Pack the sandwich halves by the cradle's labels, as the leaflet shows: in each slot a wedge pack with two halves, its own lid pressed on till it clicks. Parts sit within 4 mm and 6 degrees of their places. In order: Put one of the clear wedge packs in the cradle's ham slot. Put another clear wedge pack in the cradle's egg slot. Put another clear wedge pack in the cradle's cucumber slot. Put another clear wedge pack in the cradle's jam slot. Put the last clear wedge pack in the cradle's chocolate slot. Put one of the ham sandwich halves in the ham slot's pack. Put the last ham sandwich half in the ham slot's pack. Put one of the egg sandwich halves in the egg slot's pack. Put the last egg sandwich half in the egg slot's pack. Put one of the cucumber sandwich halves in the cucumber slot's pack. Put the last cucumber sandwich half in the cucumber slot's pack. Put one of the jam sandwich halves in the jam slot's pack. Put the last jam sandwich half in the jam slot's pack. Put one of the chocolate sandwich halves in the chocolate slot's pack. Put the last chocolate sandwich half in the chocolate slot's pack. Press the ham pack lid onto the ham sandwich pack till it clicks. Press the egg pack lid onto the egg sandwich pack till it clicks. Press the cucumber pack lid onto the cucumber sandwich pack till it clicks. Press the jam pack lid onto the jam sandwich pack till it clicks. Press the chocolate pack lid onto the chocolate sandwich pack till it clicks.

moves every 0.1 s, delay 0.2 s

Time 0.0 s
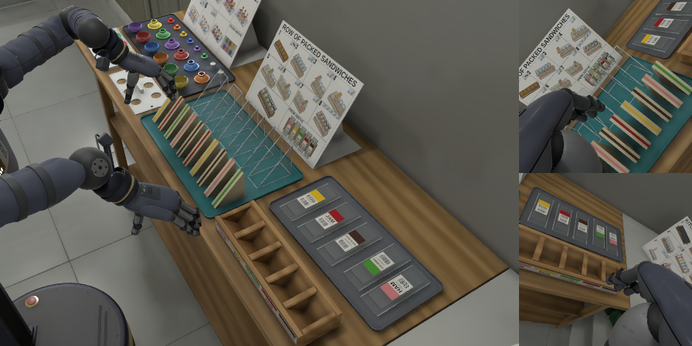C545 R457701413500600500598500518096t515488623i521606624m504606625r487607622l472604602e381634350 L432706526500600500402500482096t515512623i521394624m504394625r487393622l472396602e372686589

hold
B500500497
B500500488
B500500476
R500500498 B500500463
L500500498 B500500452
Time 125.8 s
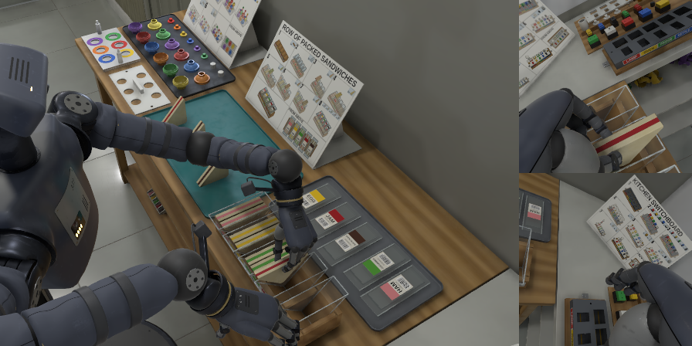C545 R503701355500600500600500500096t515488623i521606624m504606625r487607622l472604602e416634306 L518742418477596487450500586007t517469624i516439625m507455562r490457556l478458551e467726498

L499517501t500501500i500499500
L500510501t500503500i500498500
Lt500503500i500498500
Lt500504500i500497500
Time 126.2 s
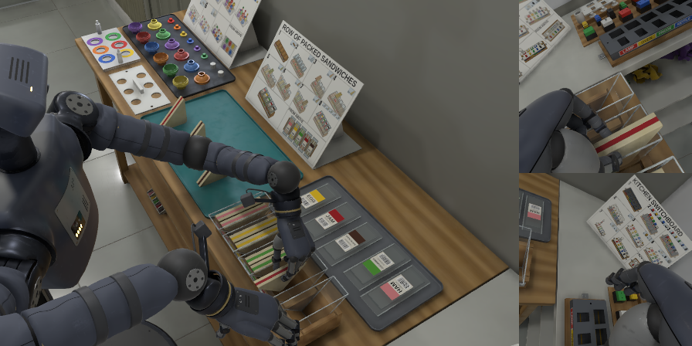C545 R503701355500600500600500500096t515488623i521606624m504606625r487607622l472604602e416634306 L518749418477597487450500586010t517470624i516437625m507455562r490457556l478458551e465730498

Lt499507500i500494500m500501505r500503503l500501504
Lt499507500m500502507r500502506l500501503
Lt499503500m500501508r500501505l501502506
Lm499500506r500500503l500500503
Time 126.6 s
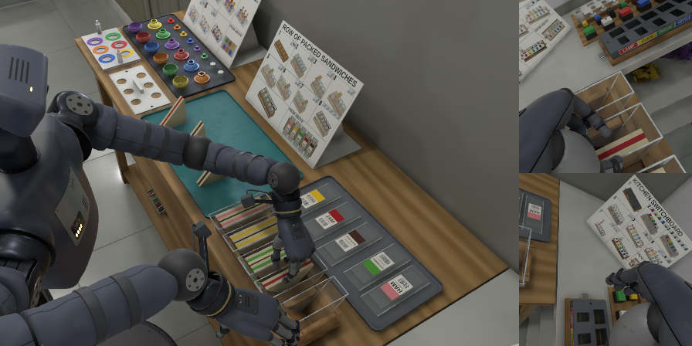C545 R503701355500600500600500500096t515488623i521606624m504606625r487607622l472604602e416634306 L518749418477597487450500586018t516477624i516431625m507456567r490460559l478459553e465730498

Lm499500504r500500502l500500503
L499498500r500500502l500500502
L499491502i499500500m500500502r500500502
L497484506500500499500t499501500i499499500r500500502
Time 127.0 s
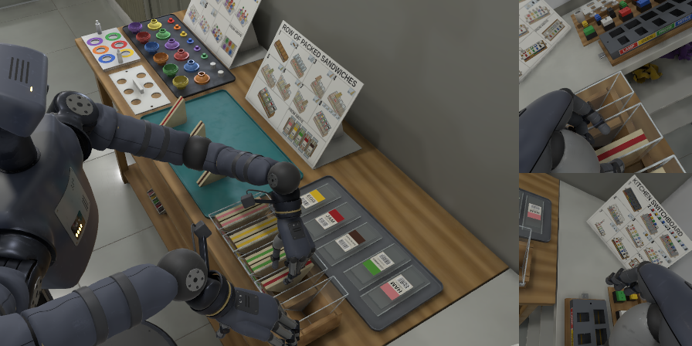C545 R503701355500600500600500500096t515488623i521606624m504606625r487607622l472604602e416634306 L517749418477597487450500586019t515477624i516430625m506457573r490460563l478460557e465730498

L488484520501500497500r500500502l501500501
L479488536503500496500t500501500i500499500r500500502
L473494546504500495500
L471498550504500495500r500500501l500501501
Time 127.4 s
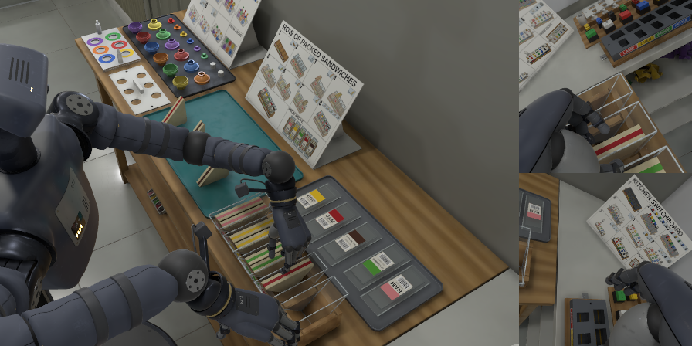C545 R503701355500600500600500500096t515488623i521606624m504606625r487607622l472604602e416634306 L513743427481598489449500586021t515478624i515428625m506457574r490460565l479460559e462729507

L471501550503500494500
L472501549503500494500
L471501549504500495500
L471501550504500495500
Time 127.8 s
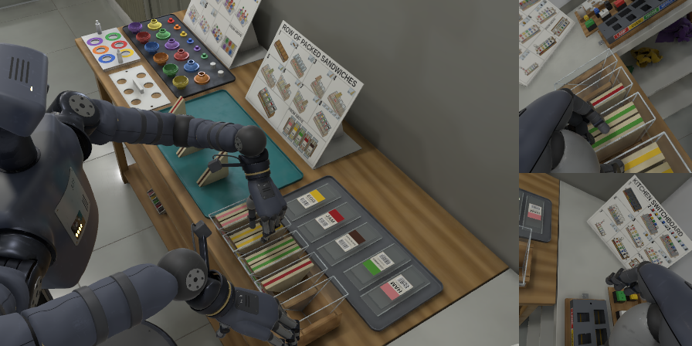C545 R503701355500600500600500500096t515488623i521606624m504606625r487607622l472604602e416634306 L501742448491599493449501586021t515478624i515428625m506457574r490460566l478461560e449730526

L471502550504501495500
L471502550504501495500
L471502550504500495500
L473501548504500495500
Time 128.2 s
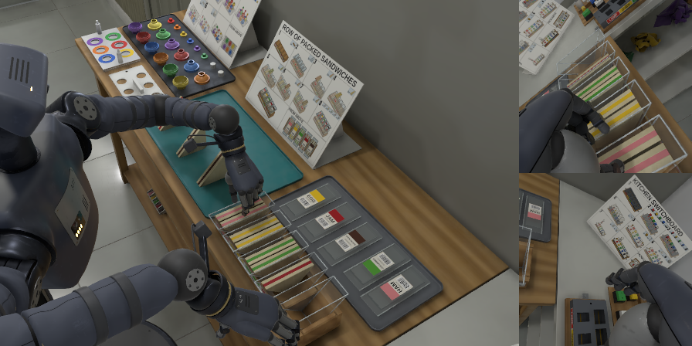C545 R503701355500600500600500500096t515488623i521606624m504606625r487607622l472604602e416634306 L490743470499600499449500586021t515478624i515428625m506457574r490460566l478461560e429725545

L478501538503500496500
L484501528502500497500
L487501522502500498500
L488501521502500498500
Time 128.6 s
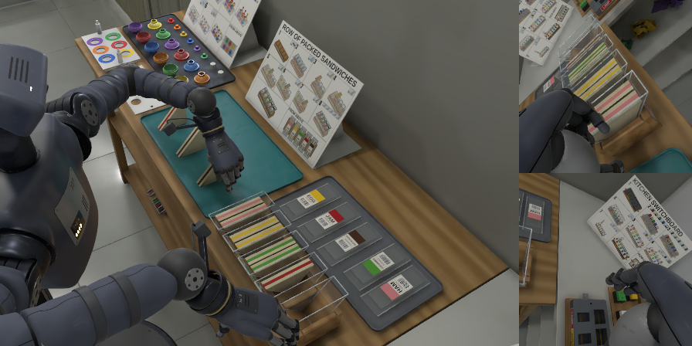C545 R503701355500600500600500500096t515488623i521606624m504606625r487607622l472604602e416634306 L480743487506600503449500586021t515478624i515428625m506457574r490460566l478461560e408708559

L487501521501501498500e480406507
L486500523501501497500e483400497
L486500527502499496500e482424489
L486500528502499497500e479453489
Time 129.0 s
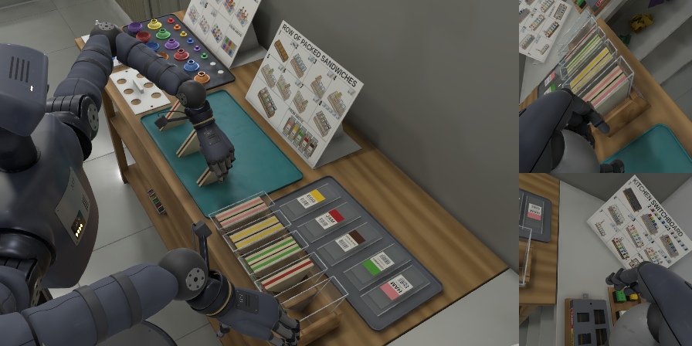C545 R503701355500600500600500500096t515488623i521606624m504606625r487607622l472604602e417634306 L475744496510599506450500587021t515478624i515428625m506457574r490460566l478461560e399673561

L481501534503500496500e470468489
L476501544503500495500
L472501549503500494500
L470501550504500494500
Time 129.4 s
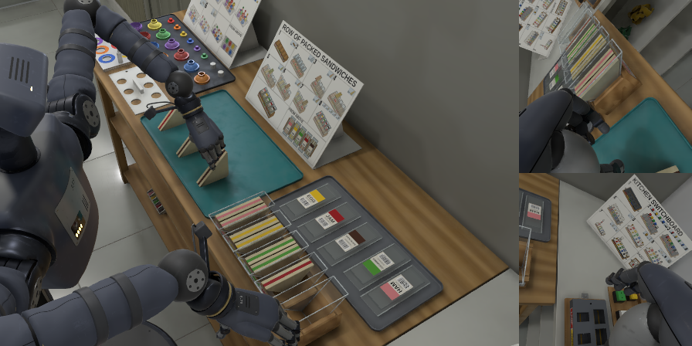C545 R503701355500600500600500500096t515488623i521606624m504606625r487607622l472604602e417634306 L467744511517598510449500586021t515478624i515428625m506457574r490460566l478461560e386657556

L470502549504500495500
L471503550504500495500
L472503550504500495500
L471502550504501495500e466510486
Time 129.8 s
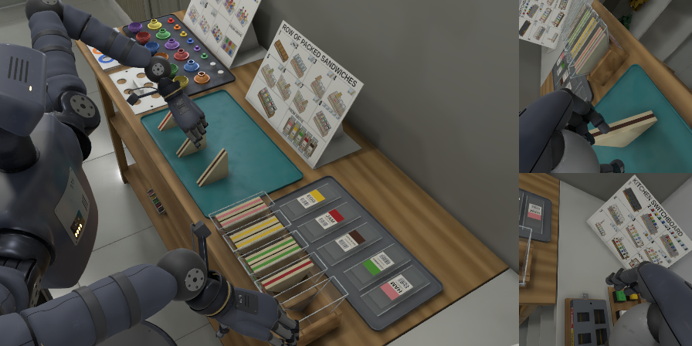C545 R503701355500600500600500500096t515488623i521606624m504606625r487607622l472604602e417634306 L455744533526596514449501586021t515478624i515428625m506457574r490460566l478461560e365659551

L471502549504501495500
L471502549504500494500
L472502550504500494500
L472502550504500495500
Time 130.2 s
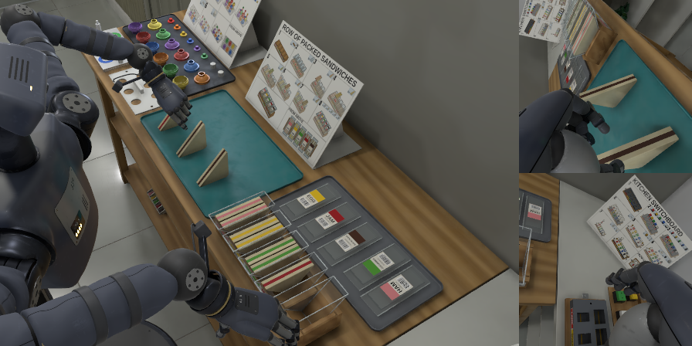C545 R503701355500600500600500500096t515488623i521606624m504606625r487607622l472604602e417634306 L443745555534592519449501586021t515478624i515428625m506457574r490460566l478461560e351665545

L473504548504500495500e485525494
L475507546504500495500e491527498
L484512534503500497500
L494517518502500499500
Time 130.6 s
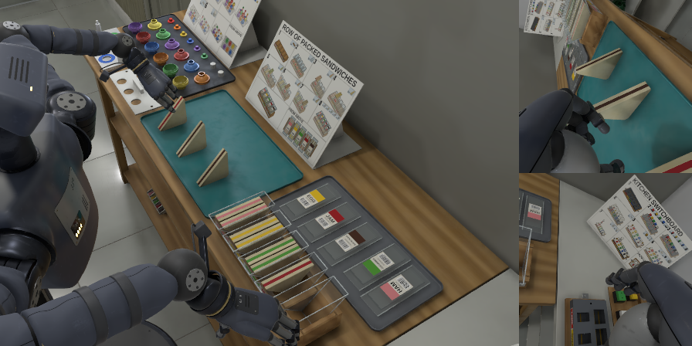C545 R503701355500600500600500500096t515488623i521606624m504606625r487607622l472604602e416634306 L432747576542587524449501586021t515478624i515428625m506457574r490460566l478461560e344676543

L500513506
L501505501
hold
hold
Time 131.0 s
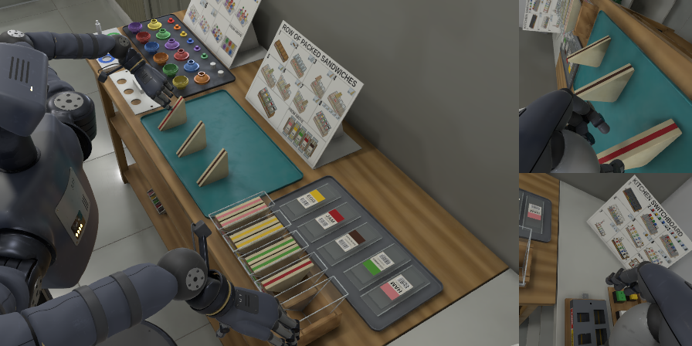C545 R503701355500600500600500500096t515488623i521606624m504606625r487607622l472604602e416634306 L431752581543587525450500586021t515478624i515428625m506457574r490460566l478461560e345680544

L501506501500499500500
L502513502
L504519502
L504521503t500497500i500504500
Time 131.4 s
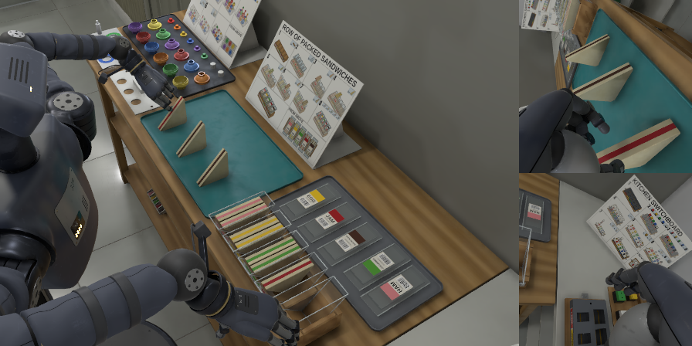C545 R503701355500600500600500500096t515488623i521606624m504606625r487607622l472604602e416634306 L431754581543587526449500586021t515478624i515428625m506457574r490460566l478461560e346681545

L503519502t500496500i500505500
L503514501t500496500i500505500
L501507501t500497500i500505500
Lt500497500i500505500
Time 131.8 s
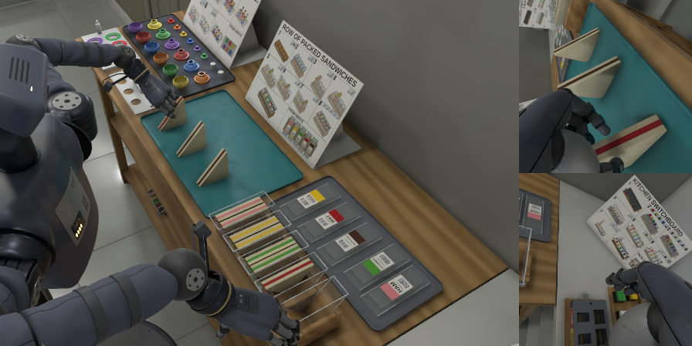C545 R503701355500600500600500500096t515488623i521606624m504606625r487607622l472604602e416634306 L433762582543587526449500586015t515475624i515432625m506457574r490460566l478461560e349685547

Lt500497500
Lt500497500i500504500
Lt499500500i500503499
Lt500496499i501507498m500500499r500500499l501500499
Lt500491498i501510497m500500497r500500497l501500497
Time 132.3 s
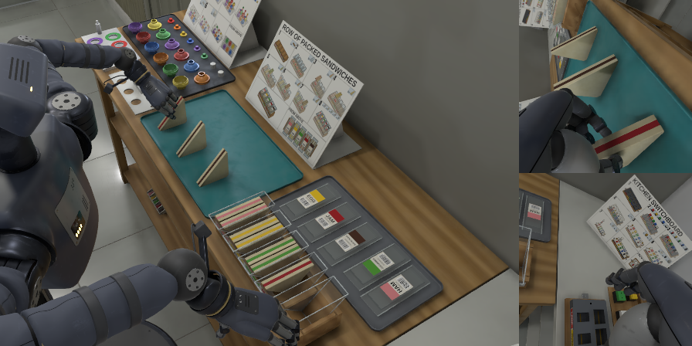C545 R503701355500600500600500500096t515488623i521606624m504606625r487607622l472604602e416634306 L433763582543587526449500586011t515473624i515436626m506457574r490460566l478461560e349685547

Lt501488497i501510497
Lt501488497i501510497m500500497r500500497l501500497
Lm500500497r500500497l501499497
Li502510497m500500497
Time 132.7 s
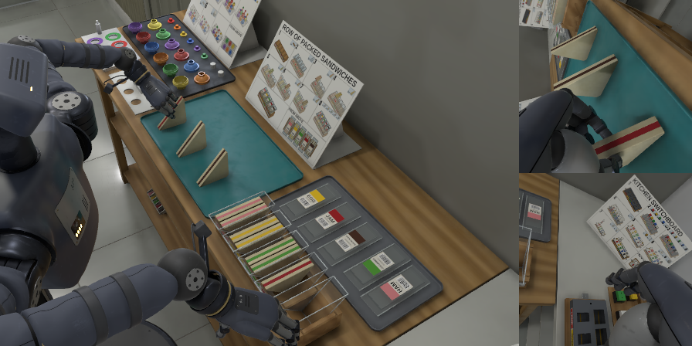C545 R503701355500600500600500500096t515488623i521606624m504606625r487607622l472604602e416634306 L433763582543587526449500586009t515471624i515439625m506457572r490460563l479461557e349685547

Lm500500497r500500497l500500498
L500499500m500500497l500500498
L501492500m500500497r500499497l500500498
L501482499
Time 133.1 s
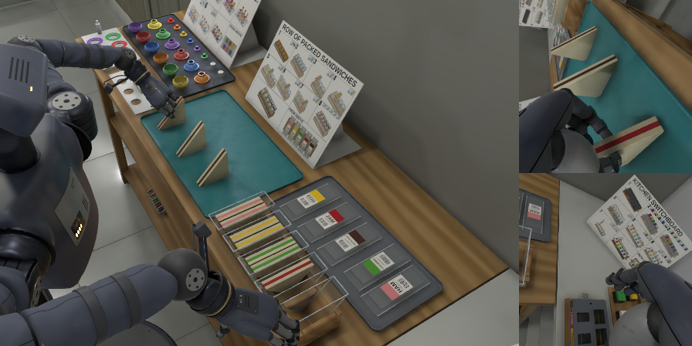C545 R503701355500600500600500500096t515488623i521606624m504606625r487607622l472604602e416634306 L433763582543587526449500586007t515470624i516439625m506456568r490460560l479460554e349685547

L502468494m500500497r500499498l500499499
L505456489499500501500
L511455479498500503500
L517461470498500504500t501491498m500499499r500499499l500499499
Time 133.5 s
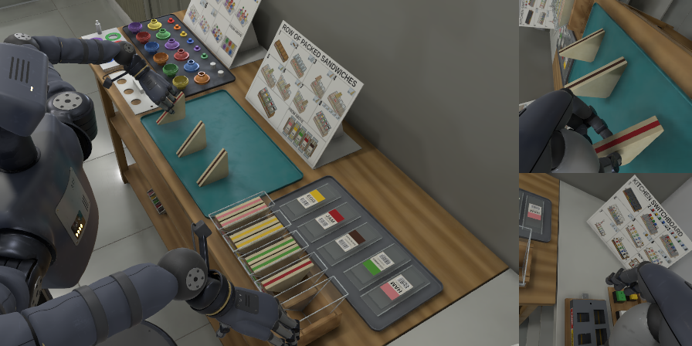C545 R503701355500600500600500500096t515488623i521606624m504606625r487607622l472604602e416634306 L433753581543587526449500586007t515470624i516440625m506456564r490459557l479460552e346680545

L522472461497500504500
L525482456497500504500
L526490453497500505500i501509497r499498499e513480505
L526495452496500505500e518481508
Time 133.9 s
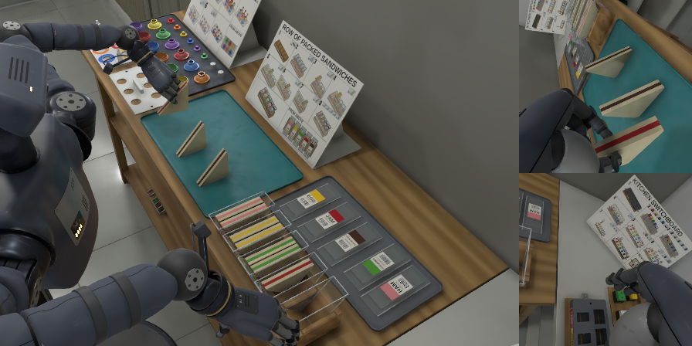C545 R503701355500600500600500500096t515488623i521606624m504606625r487607622l472604602e416634306 L441738566537590523448500586007t516470624i516439625m506455563r490458556l478459551e347670544

L527497451496500505500
L527497451496500505500
L526497452496500505500
L526497452496500505500
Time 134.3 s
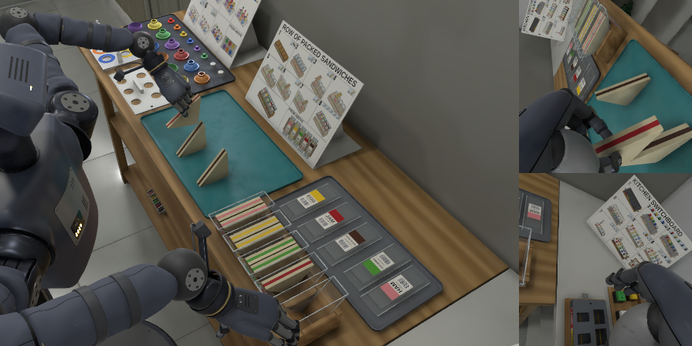C545 R503701355500600500600500500096t515488623i521606624m504606625r487607622l472604602e417634306 L452736545530594518448500586007t516470624i516440625m506455563r490457556l478458551e356663548

L527497452496500505500
L527497452496500505500
L527497452496500505500e544503515
L526497451496500505500
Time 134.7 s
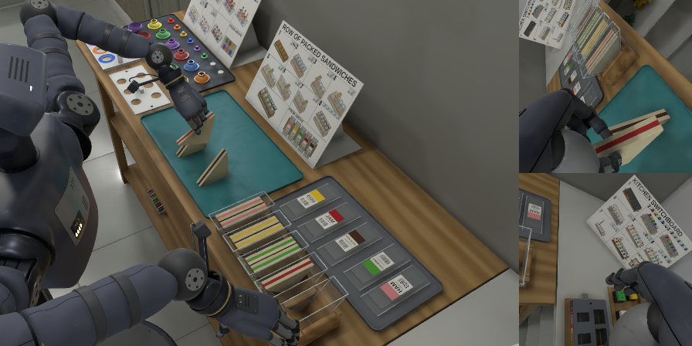C545 R503701355500600500600500500096t515488623i521606624m504606625r487607622l472604602e417634306 L463735524522597513448500586007t516470624i516440625m506455563r490457556l478458551e372661554

L526497451496500505500
L526496451497501505500
L525497456497500505500
L523497461496499504500
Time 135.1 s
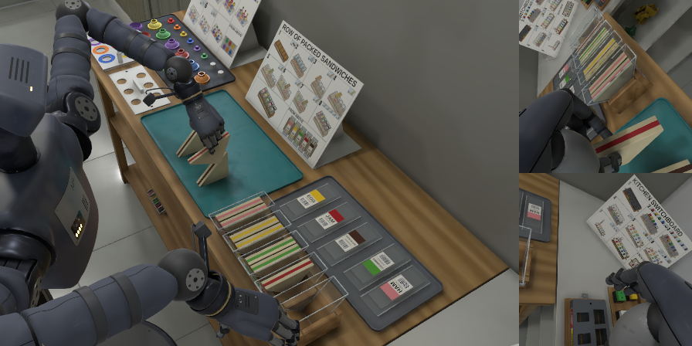C545 R503701355500600500600500500096t515488623i521606624m504606625r487607622l472604602e416634306 L474734503513599508449500586007t516470624i516440625m506455563r490457556l478458551e393673561

L523497460496499504500e557579488
L525496455497500505500e565565477
L527496450497500505500
L527497449497500505500
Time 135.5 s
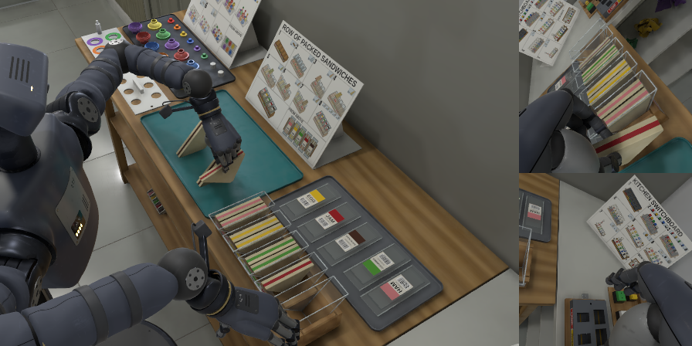C545 R503701356500600500600500500096t515488623i521606624m504606625r487607622l472604602e416634306 L483733485506600503449500586007t516470624i516440625m506455563r490457556l478458551e418706557

L526497450497500505500
L525497452497500505500
L526497452496500505500
L526497452496500505500
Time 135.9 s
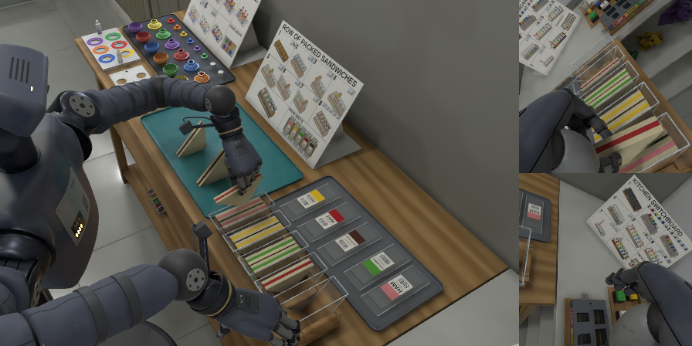C545 R503701355500600500600500500096t515488623i521606624m504606625r487607622l472604602e416634306 L495731464498600499448500586007t516470624i516440625m506455563r490457556l478458551e444718540

L526497452496500505500
L526497451496500505500
L527497451496500504500
L527497452496500504500t502490497
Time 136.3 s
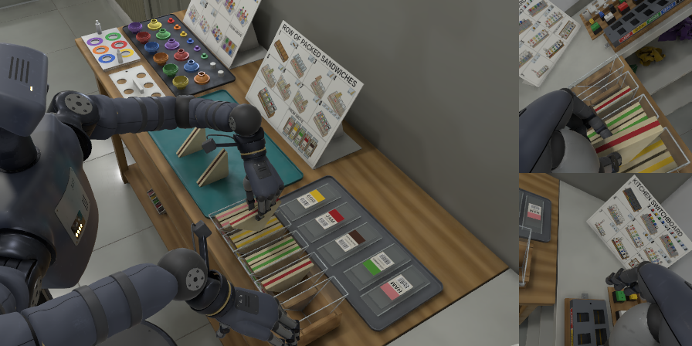C545 R503701355500600500600500500096t515488623i521606624m504606625r487607622l472604602e416634306 L506730443489599494449500586007t516470624i516440625m506455563r490457556l478458551e460719521

L526498453496500505500
L525498454497500505500
L520503464497500503500
L512509479
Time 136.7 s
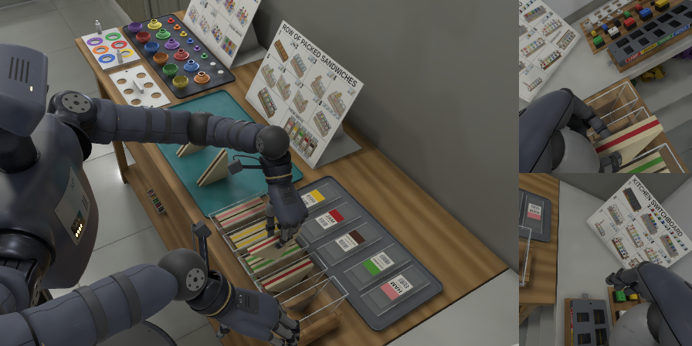C545 R503701355500600500600500500096t515488623i521606624m504606625r487607622l472604602e416634306 L516729422480597489449499586007t516469624i516439625m506455563r490457556l478458551e471716501

L505511493499499500500
L501506499
L501501501499500500500
hold
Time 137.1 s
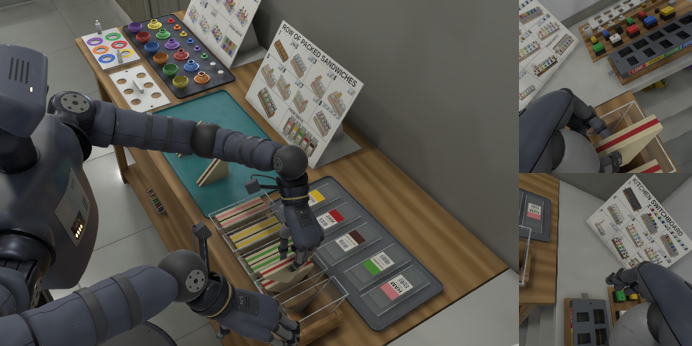C545 R503701355500600500600500500096t515488623i521606624m504606625r487607622l472604602e416634306 L521732413478597488449499586007t516469624i516439625m506455563r490457556l478458551e472717496

L500500500
L499502500500500499500
L499507500500501498500
L499511499
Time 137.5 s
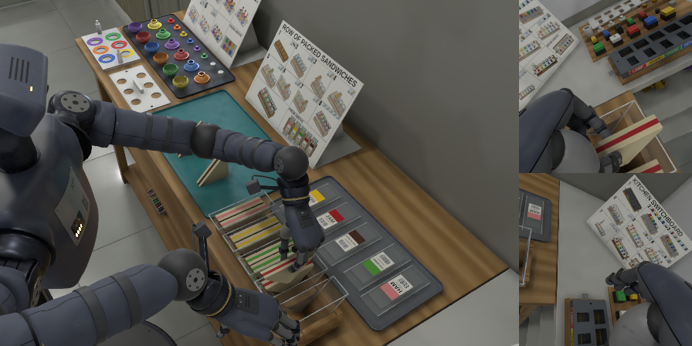C545 R503701355500600500600500500096t515488623i521606624m504606625r487607622l472604602e416634306 L521733413478597487449500586007t516469624i516439625m506455563r490457556l478458551e472717496

L501513497
L501518497
L500525499
L499527501t500496499i500505499
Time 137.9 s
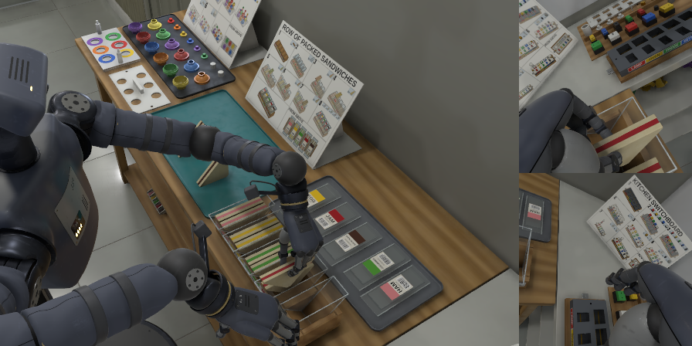C545 R503701355500600500600500500096t515488623i521606624m504606625r487607622l472604602e416634306 L521738412480597487450501586007t516469624i516439625m506455563r490457556l478458551e471720495

L500523502t499500500i500501500
L500516501t500501500i500499500
Lt500503500i500498500
Lt500503500i500496500
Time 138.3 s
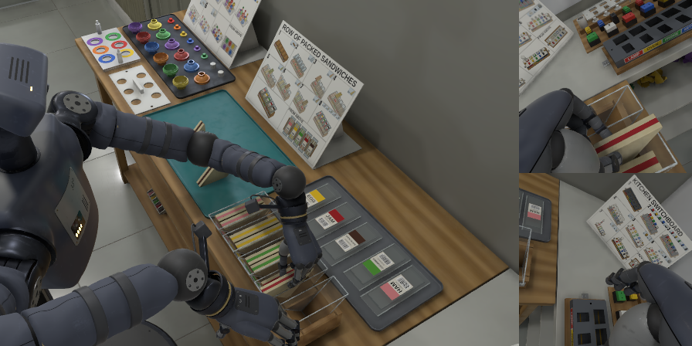C545 R503701355500600500600500500096t515488623i521606624m504606625r487607622l472604602e416634306 L521748413479597487450501586009t516471624i516438625m506455563r490457556l478458551e468725496

L499501500t500505500i500492500m500500502r500501502l500501501
Li500492500m500503504r501504504l501503503
Lt499503500m500502507r500501505l501502505
Li499498500m500501507r500501503
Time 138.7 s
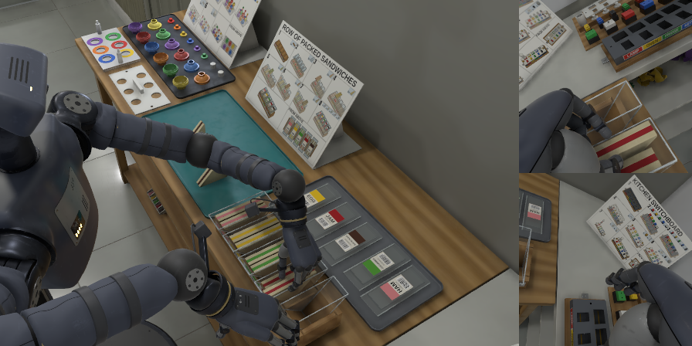C545 R503701355500600500600500500096t515488623i521606624m504606625r487607622l472604602e416634306 L521749412480597487450501586016t516475624i516432625m506456564r490458557l478459552e468725496

Lm500499506r500499504l500500502
Lm500499504r500499503l500500502
L500495501r500499503
L499488502501500500500r500500502l500500502
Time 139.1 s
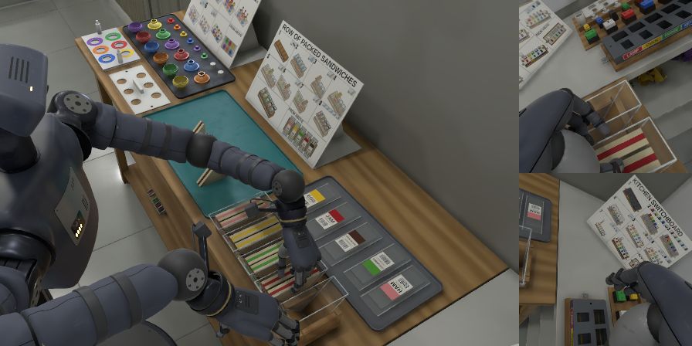C545 R503701355500600500600500500096t515488623i521606624m504606625r487607622l472604602e416634306 L521749412480597487450501586019t515477624i515429625m506457572r490459562l478461556e468725496

L494484512502500498500t500501500i500499500
L485485527502500496500r500501501l501500502
L478490540503500495500r500501501e485500542
L475496547504500494500m500500501e480501547
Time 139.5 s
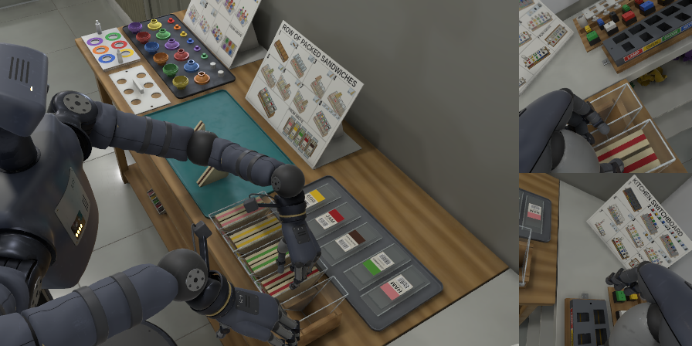C545 R503701355500600500600500500096t515488623i521606624m504606625r487607622l472604602e416634306 L519744416482598489450500586020t515477624i515428625m506457574r490459565l478461558e467724502

L474500549504501494500r500501501e475502548
L474502549504500494500
L474502549504500494500
L473502549504500494500
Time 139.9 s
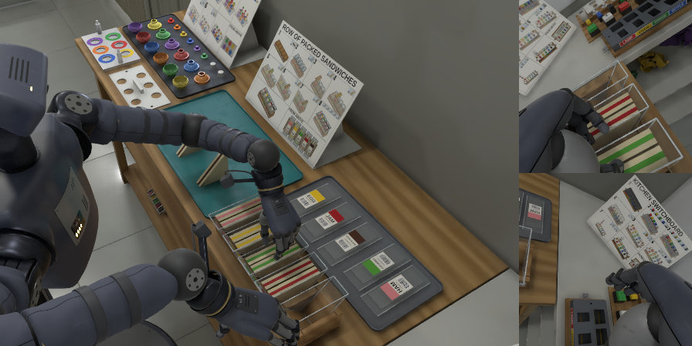C545 R503701355500600500600500500096t515488623i521606624m504606625r487607622l472604602e416634306 L509743436491599494450501586021t515478624i515428625m507457574r490460566l479461559e457724522

L473502549505500494500
L474501549505500494500
L474502549504500494500
L474502548504501494500
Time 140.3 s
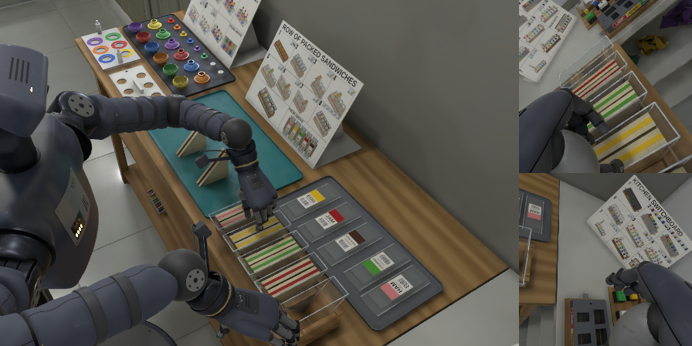C545 R503701355500600500600500500096t515488623i521606624m504606625r487607622l472604602e416634306 L498743457502600500449501586021t515478624i515428625m507457574r490460566l479461560e440721541

L474502548504501494500
L474502549504500493500
L474502549504499493500
L473502548505500494500
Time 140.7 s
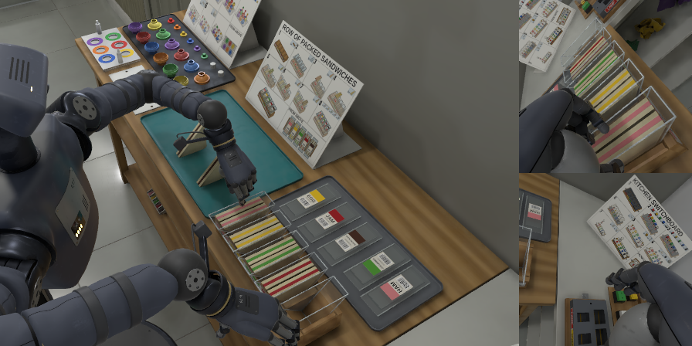C545 R503701355500600500600500500096t515488623i521606624m504606625r487607622l472604602e416634306 L488744479512599506450501587021t515478624i515428625m507457574r490460566l479461560e416707557

L474502548505500494500
L474502548504500494500e455412493
L476504548504500494500e462432486
L478507547504499493500e464458486
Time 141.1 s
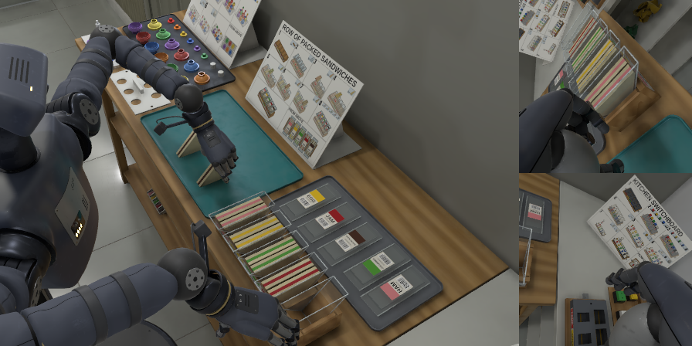C545 R503701355500600500600500500096t515488623i521606624m504606625r487607622l472604602e416634306 L477745500521597512450500586021t515478624i515428625m507457574r490460566l479461560e394671561

L484512537503499495500e474483492
L492516521e493500498
L498514508501501500500
L501507502
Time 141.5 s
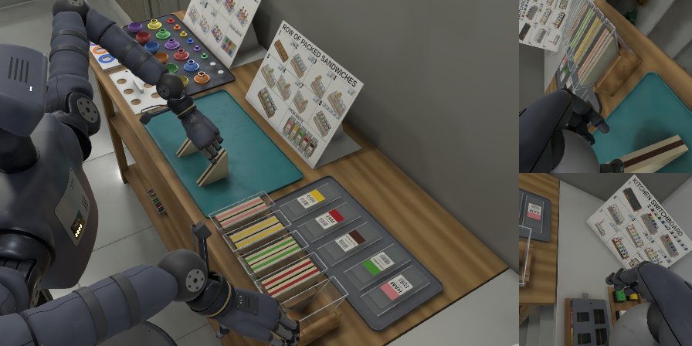C545 R503701355500600500600500500096t515488623i521606624m504606625r487607622l472604602e416634306 L469749517529594517449501586021t515478624i515428625m507457574r490460566l479461560e383661557

hold
L500500499
hold
hold
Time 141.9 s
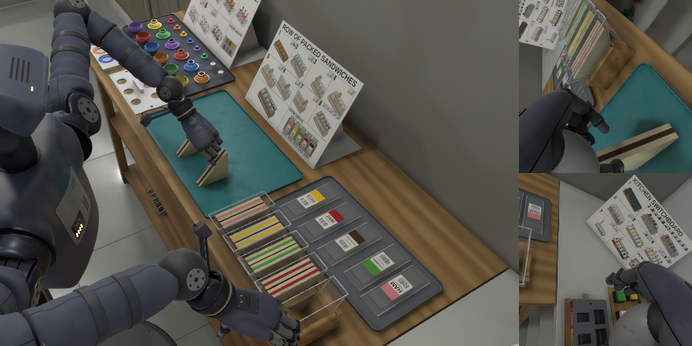C545 R503701355500600500600500500096t515488623i521606624m504606625r487607622l472604602e416634306 L469752518529594517449500586021t515478624i515428625m507457574r490460566l479461560e384662557

L500506500
L501512500
L502518501500499499500
L503521502t500497500i500504500
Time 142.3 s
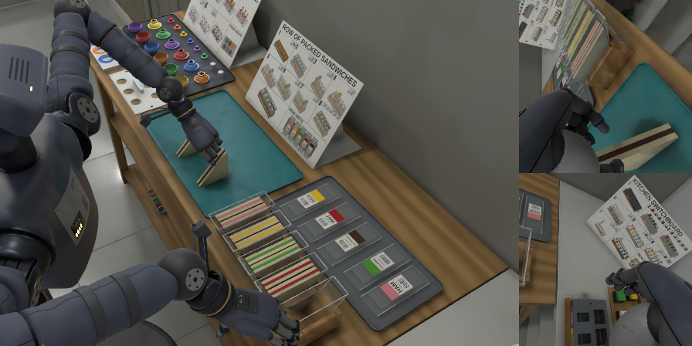C545 R503701355500600500600500500096t515488623i521606624m504606625r487607622l472604602e416634306 L469753518529594517449500586021t515478624i515428625m507457574r490460566l479461560e386663558

L502519502t500496500
L501514501i500505500
L500507501t500497500i500505500
L500502500t500497500i500505500
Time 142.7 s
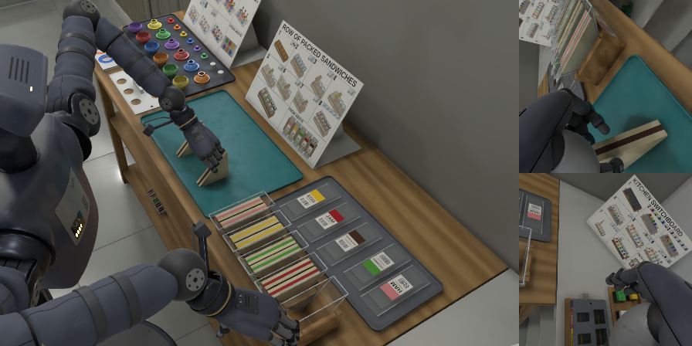C545 R503701355500600500600500500096t515488623i521606624m504606625r487607622l472604602e416634306 L470761519530594517449500586016t515475624i515431625m507457574r490460566l479461560e390667560

Li500504500
Lt500497500i500504500
Lt500501500i500501499
Lt500496499i501505498m500500499r500500499l500500499
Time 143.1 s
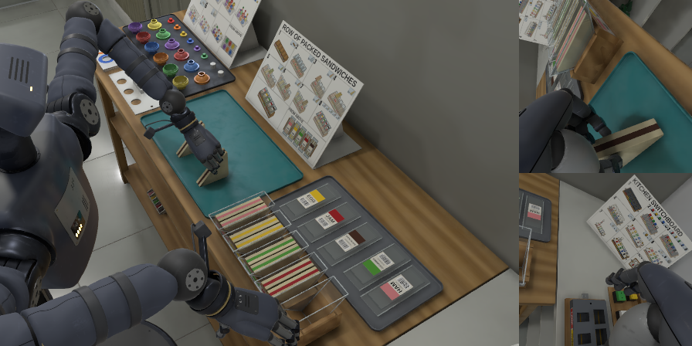C545 R503701355500600500600500500096t515488623i521606624m504606625r487607622l472604602e416634306 L470763519530594517449500586011t515472624i515435626m507457574r490460566l479461560e390667560

Lt501492498i502509497m500500497r500500497l500500497
Lt501489497i502510497
Li501509498m500500497r500500497l501500497
Lm500500497r500500497l501499497
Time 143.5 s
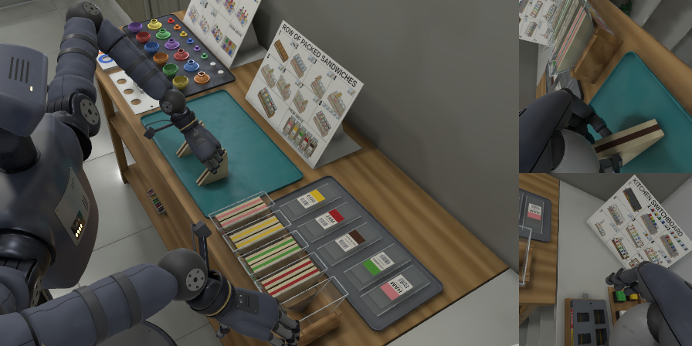C545 R503701355500600500600500500096t515488623i521606624m504606625r487607622l472604602e416634306 L470763519530594517449500586009t515471624i516438624m507457572r490460564l479461557e390667560

Lm500500497r500500497
Li501509498m500500497r500500497l500500498
L500498500m500500497r500500497l500500498
L500491500
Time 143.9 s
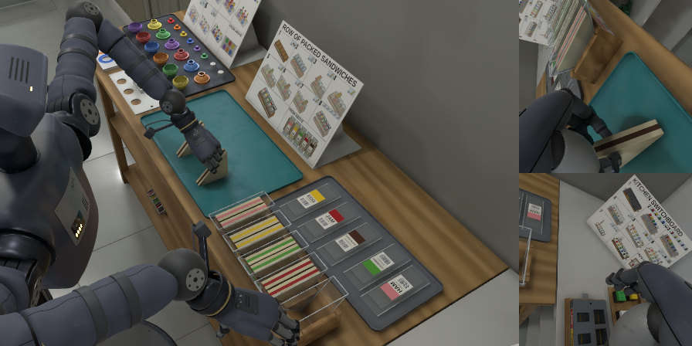C545 R503701355500600500600500500096t515488623i521606624m504606625r487607622l472604602e416634306 L470763519530594517449500586007t516470623i516439625m507457569r490460560l479460554e390667560

L500482499t500490498i501509497m500500497r500499498l500499498
L502467495499500501500
L506455488499500502500
L511454478498501504500t501490498m500499498r499499499l500499499
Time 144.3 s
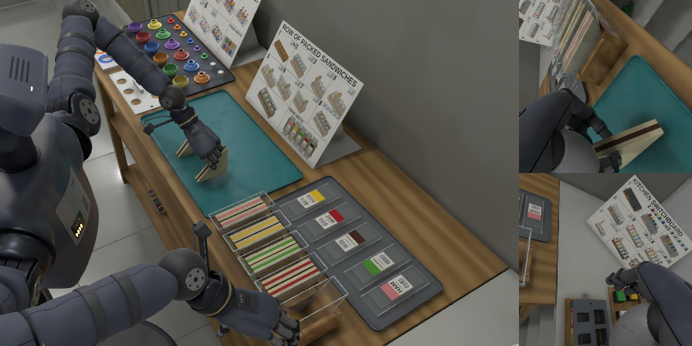C545 R503701355500600500600500500096t515488623i521606624m504606625r487607622l472604602e416634306 L471755518529594517449501586007t515470624i516440625m507456565r491460558l479459552e387664558

L516460469497501505500
L521471460496500507500
L523481457495500508500r500498499
L523489459495500507500
